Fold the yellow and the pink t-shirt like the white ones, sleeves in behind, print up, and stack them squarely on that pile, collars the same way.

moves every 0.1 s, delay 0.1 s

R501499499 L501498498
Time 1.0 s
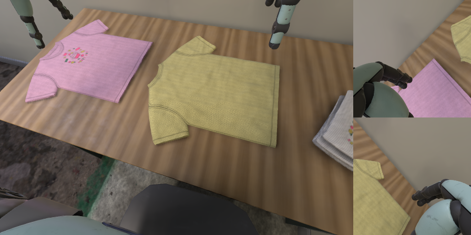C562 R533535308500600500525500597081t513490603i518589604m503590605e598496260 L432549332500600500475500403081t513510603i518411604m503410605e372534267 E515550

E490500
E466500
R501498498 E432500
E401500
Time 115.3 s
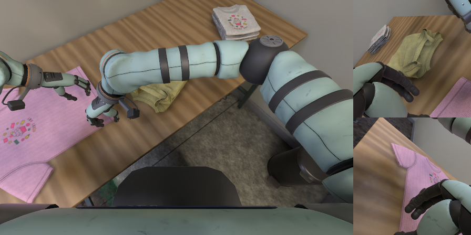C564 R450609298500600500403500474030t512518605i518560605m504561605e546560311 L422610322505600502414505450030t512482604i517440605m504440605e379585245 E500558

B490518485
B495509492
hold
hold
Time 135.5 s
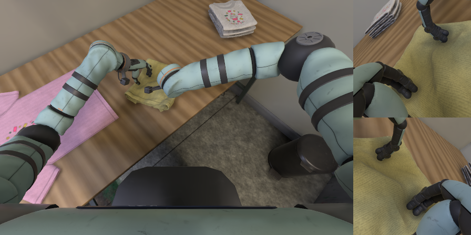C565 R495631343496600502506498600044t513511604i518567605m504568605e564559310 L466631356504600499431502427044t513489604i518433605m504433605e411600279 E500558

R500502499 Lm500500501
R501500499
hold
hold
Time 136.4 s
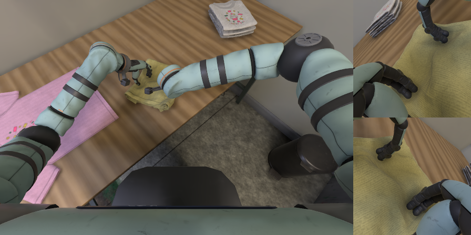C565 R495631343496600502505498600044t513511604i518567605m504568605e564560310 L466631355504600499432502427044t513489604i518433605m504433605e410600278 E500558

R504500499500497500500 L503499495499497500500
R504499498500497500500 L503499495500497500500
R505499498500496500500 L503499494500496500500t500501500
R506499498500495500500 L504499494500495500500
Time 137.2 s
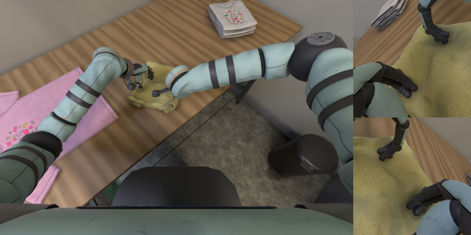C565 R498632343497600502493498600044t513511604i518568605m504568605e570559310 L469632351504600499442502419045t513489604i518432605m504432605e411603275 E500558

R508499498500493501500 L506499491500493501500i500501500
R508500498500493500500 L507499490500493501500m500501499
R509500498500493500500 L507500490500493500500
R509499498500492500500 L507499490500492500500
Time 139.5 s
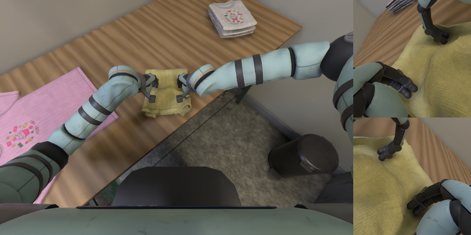C564 R507632341496600501463498593044t513511604i518568605m504568605e583556307 L476632341504600501468502405044t513489604i518433605m503432605e412606271 E500558

Le480469522
L500499499499500500500
Le497493506
Rm499500500
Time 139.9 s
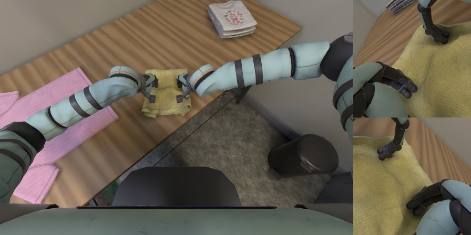C564 R507632341496600501463498593044t513511604i518568605m504568605e583556307 L476632341504600501468502405044t513489604i517433605m503432605e404595279 E500558

Ri499500500 Li501500501
Lt501501500
R501499499500499500500 L501499498500499500500
R504499499500495500500 L504500494500495500500
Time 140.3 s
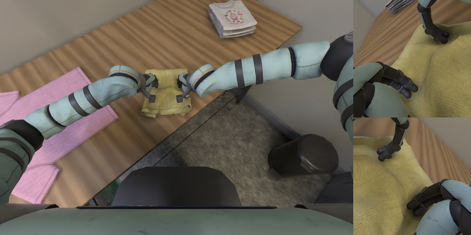C565 R507632341496600500463498593044t512511604i517568605m503568605e583556307 L476632341504600500469502405044t513489604i518432606m503432605e403594280 E500558

R507499499500492500500 L508500490500492500500i500500499m500501499
R509499499500491500500 L510499488500491500500
R509500498500491500500 L510499488500491500500
R509500498500491500500 L510499487500491500500
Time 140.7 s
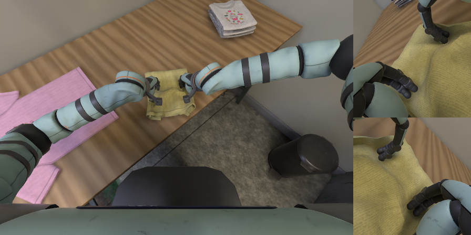C565 R510632341496600500453498588044t512511604i517568605m503568605e586554306 L479632337504600501480502402044t513489604i518432605m503432605e406597278 E500558

R508499498500491500500t500500501m501500500 L510500488500491501500
R508499498500491500500i501499500 L510500488500491501500t499500501m500500501
R507499498500491500500 L511499488500491500500
R507499499500491500500 L511499488500491500500
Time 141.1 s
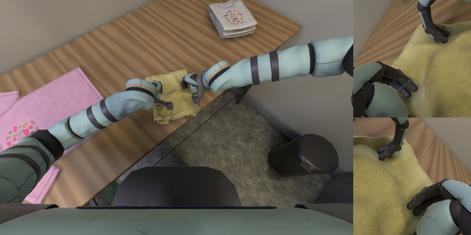C565 R513632340496600500441498581044t513511605i518568605m504568605e590552305 L483632332504600502493502400045t513489605i518432605m503432605e413603276 E500558

R507500498500491500500t500500499 L510500488500491500500i499500500m500501500
R506500498499492500500 L510500489500491500500t500500499
R505499498499493500500 L509499491500493500500
Ri499500500m499499500 L505499495500496500500
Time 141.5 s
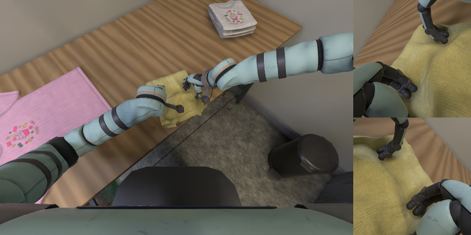C564 R515632340497600499432499573043t513512605i518567605m504568605e592548305 L487632328504600502505502400044t512488605i517432605m503432605e421608273 E500558

Rt500499500 Lt501501500
Li501501500
Lt501501500
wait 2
Lt500501500
R501499499501499500500 L502500496500499500500
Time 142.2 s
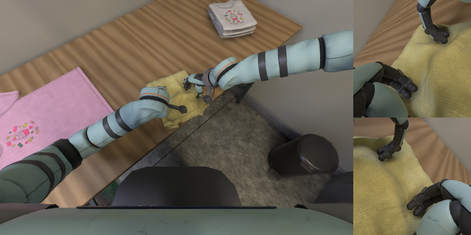C564 R516632340496600498430499571044t513511604i517567605m503567605e592547305 L488632327503600502509502400044t513489604i518432605m503432605e423609272 E500558

R504499498501495500500 L505500492499496500500e510504497
R505499498500493500500t499499500 L508500490499493500500e516506495
R505499498500493500500i501500500 L509500490500492500500i500501501
R505500498500493500500 L509500491500493500500
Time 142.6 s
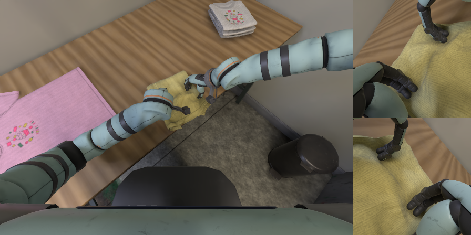C564 R517632340497600499425498566044t513511604i517567605m503567605e593545304 L490632325503600502514501401044t513489604i518432605m503432605e427611271 E500558

R504500498500493500500 L509500491500493500500
R504499498500494500500t500499500m500500501 L508500492500493500500
R503499498500494500500 L507499492500494500500t500501501
R503499498500494500500 L507499493499495500500m500501501
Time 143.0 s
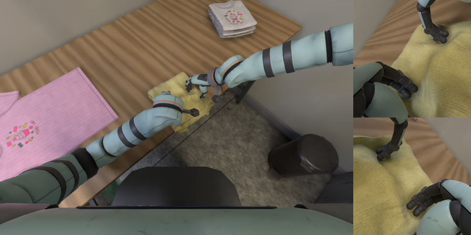C564 R519632339496600499419498558044t512511604i518568605m503568605e592542305 L493632322503600503525502403044t513489604i518433606m503432605e435614266 E500558

R503499498500495500500 L506500494499495500500i500500499
R502499498500496500500 L506500494500496500500
R502500498500496499500i499500500m501500499 L505500494500496500500m500501500
R501499499500497499500 L504500495500496500500
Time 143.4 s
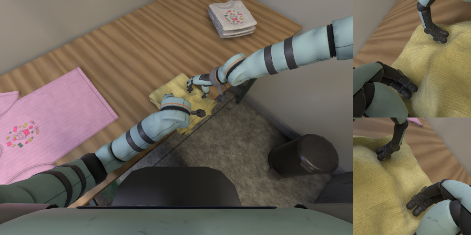C564 R520632339496600498415498552044t512511604i518568605m503568606e590538306 L496632319503600503532502405045t513489605i518432605m503432606e441616263 E500558

R501499499500498500500 L503500496500497500500
R501499498500498500500 L502500497t500500499
L502500498499499500500m500501499
Rm499500500 L501500498
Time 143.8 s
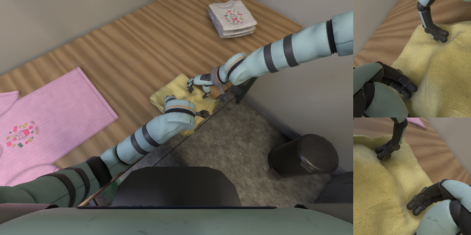C564 R521632339497600498412498548045t512511604i517568605m504568605e588536306 L497632318502600503536502407044t513489605i518432605m503432606e444617261 E500558

hold
Li500501500
Rt501500500i501500500
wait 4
Ri500500501 Lm500500501
hold
hold
Rt500500501
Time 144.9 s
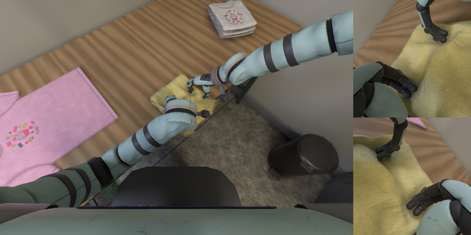C564 R521632339497600498412498548044t513511604i518568606m503568605e588536306 L498632318502600503536502407044t513489604i518432605m503432606e445617261 E500558

Li500501501
Ri500500499 L500500499m501500500
Rm500499501 Lt500501501
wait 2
Rt500500499 Li500501499
Lm500501500
hold
Rm500500499 Lm499500500
Lt500500499
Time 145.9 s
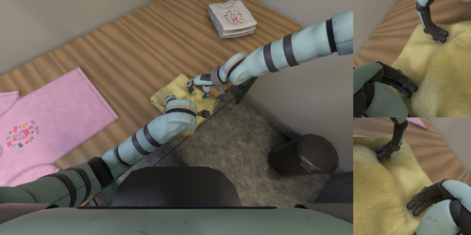C564 R521632339497600498412498548044t513511604i518568605m503567605e588536306 L498632318502600503536502407044t513489605i518433605m503432605e445617261 E500558

hold
Li501501500
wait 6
Li499500501m501501500
hold
Ri499500500 Lt500501501
Rm500501500 Li500501500
hold
Rm500500501 Li500500499
L500499499i500500499
R500496499i501500501 L500497499
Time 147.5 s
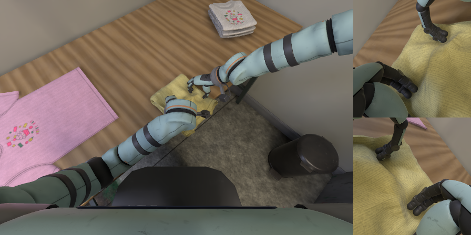C564 R521632339497600498412498548044t513511604i517568605m503568605e588536306 L498632318502600503536502407044t513489605i518433605m504432605e445617261 E500558

R500493499 L500494499m499500500
R500490499 L499491499t500500499e503499502
R499488499i500500499m500500499 L499488499e504499502
R499487499 L499486499
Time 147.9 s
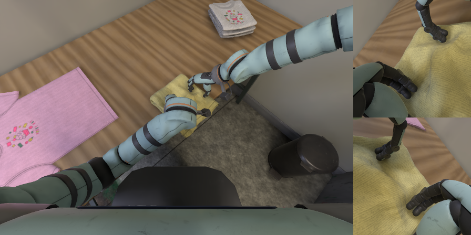C565 R521629338497600498412498548044t513511604i518568606m503568606e588533306 L498629318502600502536501407044t513489605i518433605m503433605e446617261 E500558

R499486499 L499486499
R499487498 L500487499
R499488499t500499500 L500488499501500500500i500499500m500499500
R499490499500500501500 L499490499e500498504
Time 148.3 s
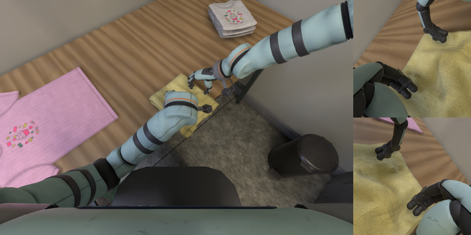C564 R521624339497600498412498548044t513511604i518568605m503568605e587528305 L498624318502600502536501407044t513489604i518433605m503433605e449617260 E500558

R499491498501502501500i500501500m500501500 L498491500501501500500t500501500
R499491498501504502500 L497491502502502499500
R499491498501505503500t500499500m500501500 L497491503504502499500i500499500m501499500
R499491498502506504500 L496491503504503499500
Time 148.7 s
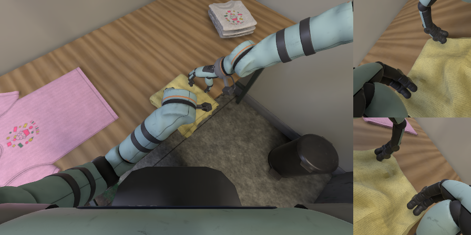C564 R521621338494600499414495552045t513510604i518569605m503569605e590527304 L497620319503600505535503406046t513490604i518432605m503432605e449616261 E500558

R499491498503508504500t500498500i500501500m500501500 L495491503504504498500t500501500i500498500m500498500
R498491498503510505500 L494491504506504498500m500499500
R498491497503510506500i500502500m500502500 L494491506506504498500t500502500m500499500
R498491497504511506500 L493491506506505498500m500499500e475493516
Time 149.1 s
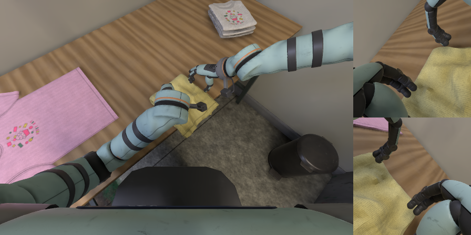C564 R520617338488599504422488562048t512509604i518569605m503569605e600536299 L495617321506599513529510405048t513491604i518430605m504430605e443615265 E500558

R498492498504512506500t500499500 L492491506507506498500i500499500
R498492498504512506500e512522490 L492492506507506498500m500499500
R498492497504513507500t500498500i500501500m500501500e509522491 L492492507507506497500t500501500i500499500m500499500
R498492497505513507500 L492492507508506497500m500499500
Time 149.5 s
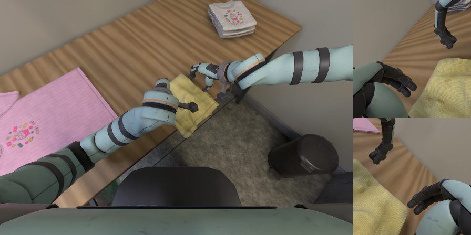C564 R519614338481598512434479572050t512508604i518571605m503571605e607546294 L493614324510597521522518404050t512492604i518429605m504429605e432612271 E500558

R498493497505513507500i500501500m500501500 L492492507508506497500t500502500i500499500m500499500
R498492497504513507500 L492492507507506497500m500499500
R498493497504513507500t500499500i500501500m500501500 L492493507507506498500i500498500m500498500
R497493497505513507500 L492493507508506498500
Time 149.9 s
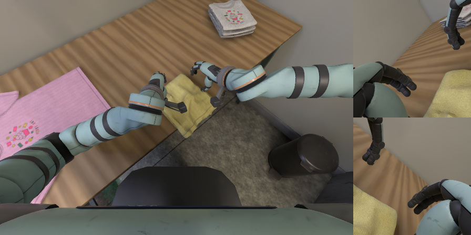C565 R519610337474594524455466583052t512507604i518572605m503572605e610556291 L489611328517593532514529405052t512493604i518428605m504428605e419606275 E500558

R497494497504513507500t500498500i500502500m500502500 L492493507507505497500t500501500
R498494497504512507500 L493494507507505497500
R498494497504511506500 L493494506507505497500t500502500i500499500m500499500e478483504
R498495497504511506500 L494495505506505498500
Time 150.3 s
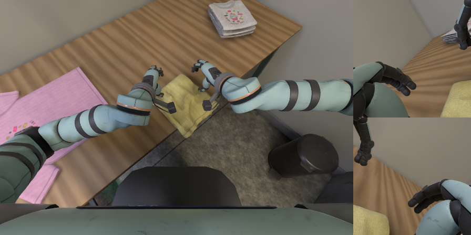C565 R518608337470589535476457587055t512505604i518573605m503573605e610566288 L486608332523589540507540408055t512494604i518427605m504427605e409600277 E500558

R497496497504510505500t500499500i500501500m500501500e492517499 L494495505506505498500i500499500m500499500
R498496498503509504500 L495496504505504498500
R498497498502507504500t500498500i500501500m500501500 L495496504504503499500t500501500i500499500m500499500
R499497498502506503500 L496497503504503499500m500499500
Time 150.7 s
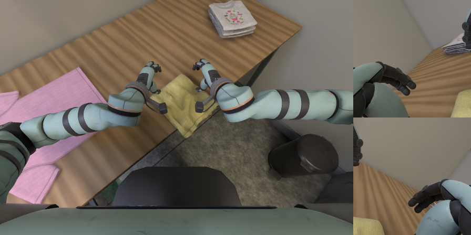C564 R517607336469585543492452588057t512505604i518574605m503574605e607574287 L484607335528584545502547412057t512495604i518426605m503426605e401594278 E500558

R499497498502505502500i500501500m500501500 L497497502503502499500t500502500i500498500m500498500
R499498498501503502500 L498498501502501499500
R500498499501502501500 L499498500m500499500
hold
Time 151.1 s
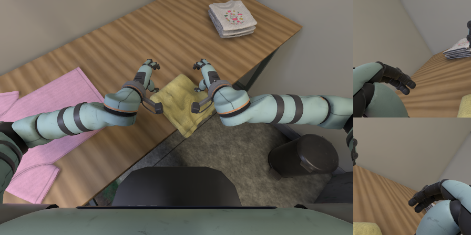C564 R517606336469583547499451587059t512503604i518575605m503575605e605578286 L483606336531582548501550413060t512497604i518424605m503424605e398592277 E500558

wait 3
R499499499
hold
R499498499
hold
hold
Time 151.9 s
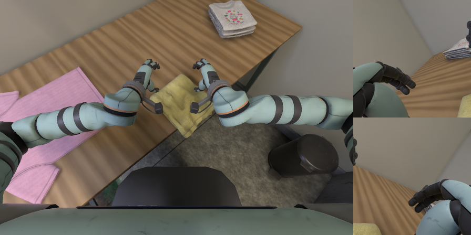C564 R516606336469582547500450587059t512503604i518575605m503575605e604579286 L483606336531582548501550413060t512497604i518424605m503424605e398592277 E500558

R500499499
E495500
E478497
E451493
E419488
E390483
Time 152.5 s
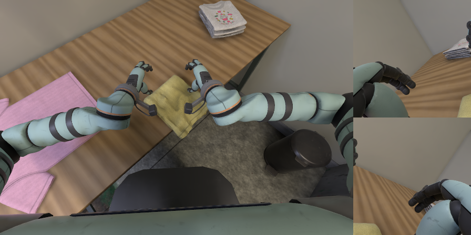C564 R508606337465582545493450586059t512503604i518575605m503575605e600579294 L475606334527582550508550414060t512497604i518424605m503424605e394592268 E495557

E366480
E350477
E343476
E344476
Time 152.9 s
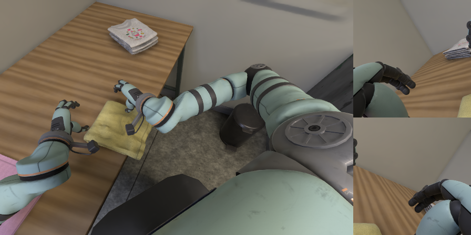C558 R454608325447582521450450571059t512503604i518575605m503575605e555581335 L427608306498582557551550430060t512497604i518424605m503424605e391594209 E465553

E355478
E374481
E401485
E433490
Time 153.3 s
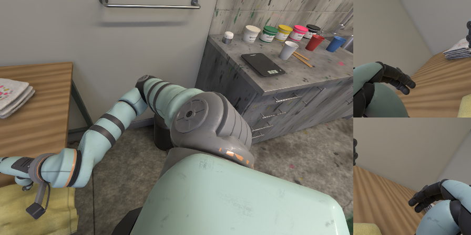C548 R407611277445582485417450526059t512503604i518575605m503575605e481584346 L397611245464582544583550475060t512497604i518424605m503424605e427597146 E427547

hold
hold
hold
hold
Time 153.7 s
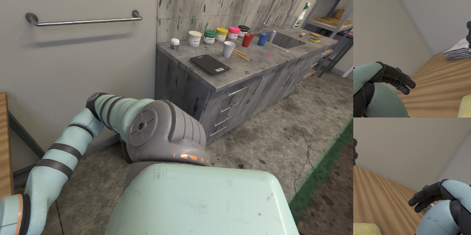C545 R399612254450582473414450506059t512503604i518575605m503575605e456585338 L397612221455582534586550494060t512497604i518424605m503424605e449598131 E414545

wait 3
E505501
E522502
E549504
E581506
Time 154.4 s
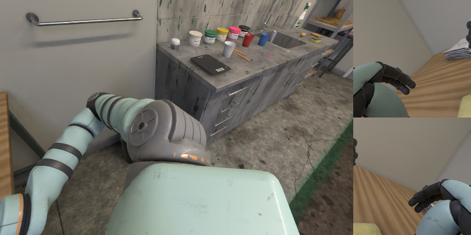C545 R399612256450582474414450508059t512503604i518575605m503575605e458585339 L397612223455582535586550492060t512497604i518424605m503424605e446598132 E416545

E610509
E634511
E650512
E657513
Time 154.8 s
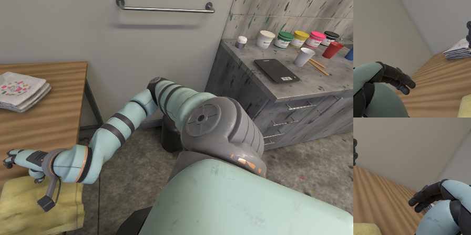C550 R419610296443582497425450543059t512503604i518575605m503575605e506583347 L403610267474582551575550457060t512497604i518424605m503424605e411596163 E440547

E656513
E645512
E626510
E599508
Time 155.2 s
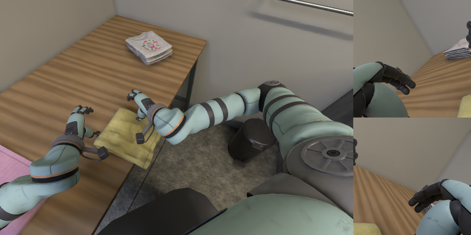C556 R478608333454582533468450581059t512503604i518575605m503575605e578581318 L447608321511582556532550420060t512497604i518424605m503424605e389594235 E479550

E567505
hold
hold
hold
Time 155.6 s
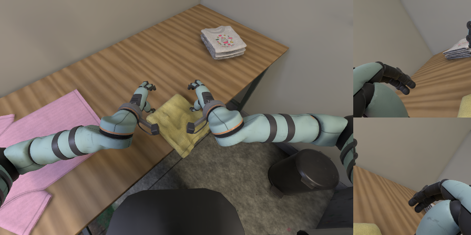C558 R515608335468582547498450587059t512503604i518575605m503575605e604581286 L482608334530582548502550413060t512497604i518424605m503424605e397593274 E499552

hold
hold
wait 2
B499498502
B498493507
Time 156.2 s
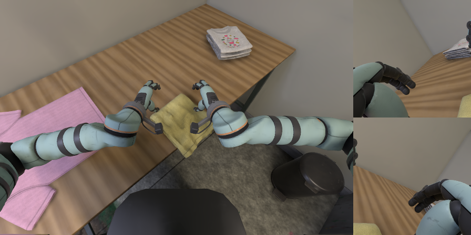C558 R516608334469582547500450587059t512503604i518575605m503575605e604581284 L483608334531582548501550413060t512497604i518424605m503424605e398593275 E500552

L501498499 B496485515
B493475524
B490466532
B489459539
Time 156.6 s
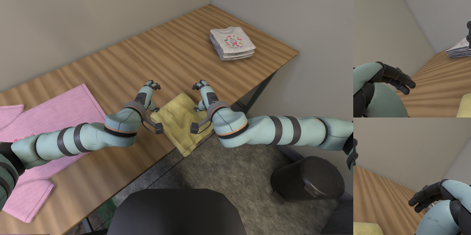C559 R517608334469583547499450587059t512503604i518575605m503575605e606581284 L484608334531582548501550413060t512497604i518424605m503424605e400593275 E500552

B488452546
B486446552
B485442556
B484438560
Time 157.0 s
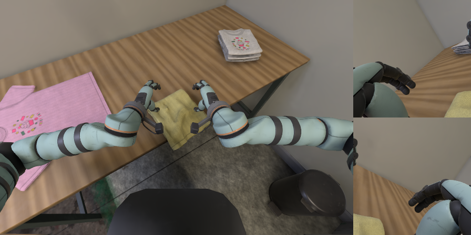C558 R517608334469582547500450587059t512503604i518575605m503575605e605581284 L484608334531582548501550413060t512497604i518424605m503424605e398593276 E500552

B484435563
B484434564
B484434563
B484434562
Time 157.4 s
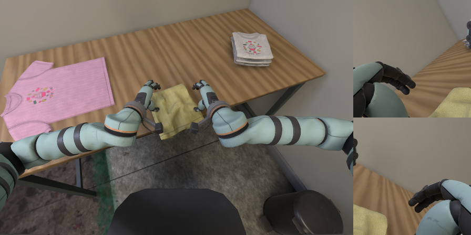C558 R516607335469582548500450587059t512503604i518575605m503575605e605581285 L483607335531582548501550414060t512497604i518424605m503424605e398593276 E500552

B484437560
B485441557
B486446553
L498499500500501500500 B488451547
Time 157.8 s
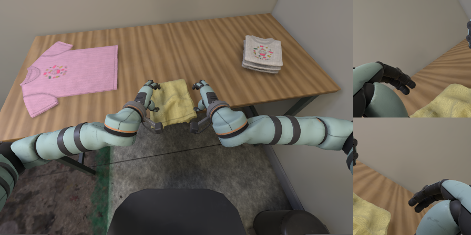C558 R516608335469582548500450587059t512503604i518575605m503575605e604581285 L483608335531582548501550413060t512497604i518424605m503424605e397593276 E500552

B489458540
B490465533
L498499499 B492474526
B495482518
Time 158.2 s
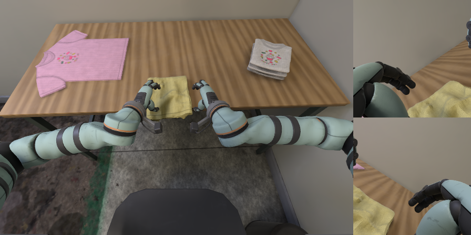C558 R516608335469582547500450587059t512503604i518575605m503575605e603581285 L483608335531582548500550413060t512497604i518424605m503424605e396593276 E500552

B498491509
hold
hold
hold
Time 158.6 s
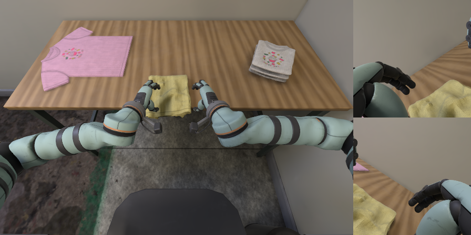C558 R516608335469582547500450587059t512503604i518575605m503575605e603581285 L483608335531582548500550413060t512497604i518424605m503424605e396593276 E500552

hold
hold
hold
hold
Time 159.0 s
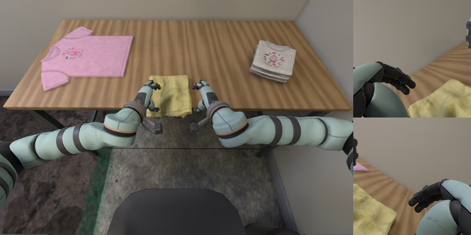C558 R517608334469582547500450587059t512503604i518575605m503575605e605581284 L483608334531582548500550413060t512497604i518424605m503424605e398593275 E500552

hold
R498499498501500500500 L499499498501500500500
R498500496 L498500496
R497503494502500500500 L497503495502500500500
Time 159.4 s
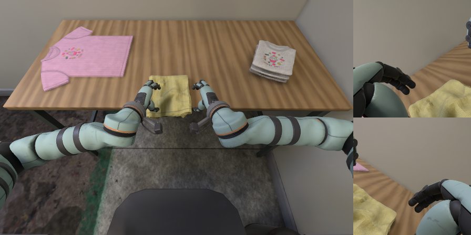C559 R516608334469582548500450586059t512503604i518575605m503575605e604581284 L483608334531582548500551414060t512497604i518424605m503424605e397593275 E500552

R495505493504500500500 L496504494504500500500
R493506492505500500500 L494506492505500500500
R492507490505501500500 L493507491505500500500
R491508489506501500500 L493508490506501500500
